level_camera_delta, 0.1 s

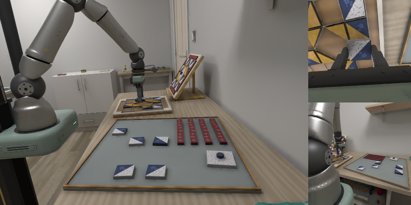R -89 257 1026, 0 100 0, -8 0 -100, 51. Base. Camera 337, -2 27 96, 100 7 0

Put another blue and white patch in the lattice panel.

R478500545500497500498 B500500500
